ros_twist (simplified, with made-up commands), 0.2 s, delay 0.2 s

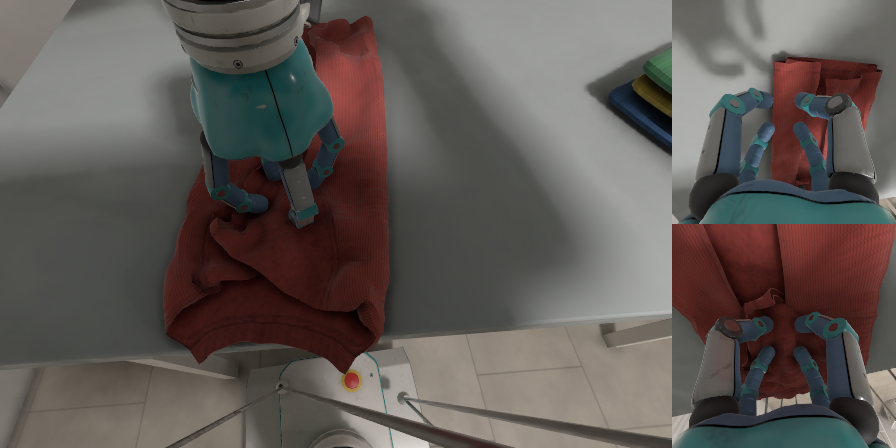R 305 13 22, 0 -1 -100, -94 -35 1, 35, tips 0 -24 123, 24 0 123, 0 24 123, -23 0 123. L 559 47 89, 16 -13 -98, 61 -76 21, 34, tips 0 24 123, 24 0 123, 0 -24 123, -24 0 123. Base. Head -8 60. Camera 143 -9 236, 49 -7 -87, -14 -99 0

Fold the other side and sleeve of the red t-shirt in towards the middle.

right_twist: {linear: {x: 0.007, y: 0.018, z: -0.011}, angular: {x: 0.00, y: 0.00, z: 0.00}}
right_gripper: {position: 0.034}
right_thumb: {thumb_x: 0.000, thumb_y: 0.000, thumb_z: 0.000}
right_index: {index_x: 0.000, index_y: 0.000, index_z: 0.000}
right_middle: {middle_x: 0.000, middle_y: 0.000, middle_z: 0.000}
right_ring: {ring_x: 0.000, ring_y: 0.000, ring_z: 0.000}
left_twist: {linear: {x: 0.014, y: -0.003, z: -0.016}, angular: {x: 0.14, y: 0.06, z: 0.04}}
left_gripper: {position: 0.034}
left_thumb: {thumb_x: 0.000, thumb_y: 0.000, thumb_z: 0.000}
left_index: {index_x: 0.000, index_y: 0.000, index_z: 0.000}
left_middle: {middle_x: 0.000, middle_y: 0.000, middle_z: 0.000}
left_ring: {ring_x: 0.000, ring_y: 0.000, ring_z: 0.000}
cmd_vel: {linear: {x: 0.000, y: 0.000}, angular: {z: 0.00}}
head: {pan: 0.00, tilt: 0.00}
